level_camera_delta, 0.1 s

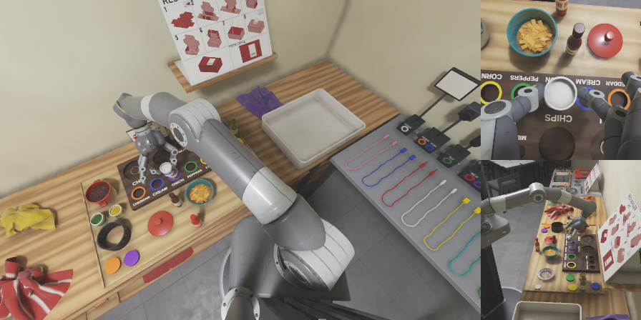R -330 765 414, 25 88 -40, -84 0 -54, 46, tips 0 -36 176, 30 100 173, 0 33 178, -30 100 173. Base. Camera 922, 0 86 51, 100 0 0

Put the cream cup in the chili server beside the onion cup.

R491502493500482500485t500506499i500500500m500493498r500500500 B500500500
